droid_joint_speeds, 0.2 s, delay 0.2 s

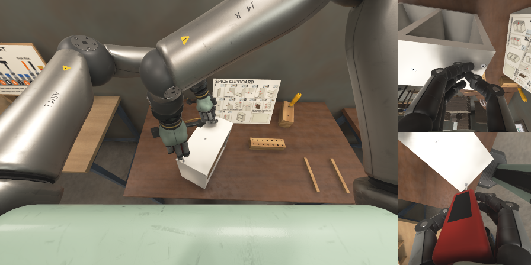R joints 123 -2 -109 115 -56 20 10, 353 79 394, 0 3 -100, -95 -33 -1, 37, tips 0 -22 143, 23 27 145, 0 33 147, -23 -15 136. L joints 95 6 -116 70 -51 29 -44, 564 -65 278, -16 -34 -93, 90 -43 1, 0, tips 0 8 144, 23 8 139, 0 -6 147, -23 -2 145. Torso joints 915. Base. Head 0 57. Camera 121 1 849, 54 0 -84, 0 -100 0

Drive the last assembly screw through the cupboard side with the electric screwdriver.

[0.10, 0.04, 0.05, 0.05, 0.02, 0.07, -0.28, 0.83, 0.000, 0.000, 0.000, 0.000, 0.000, 0.000, 0.000, 0.000, 0.000, 0.000, 0.000, 0.000, 0.00, 0.00, 0.00, 0.01, 0.00, -0.01, 0.00, 1.00, 0.000, 0.000, 0.000, 0.000, 0.000, 0.000, 0.000, 0.000, 0.000, 0.000, 0.000, 0.000, 0.001, 0.000, 0.000, 0.00, 0.00, 0.00]
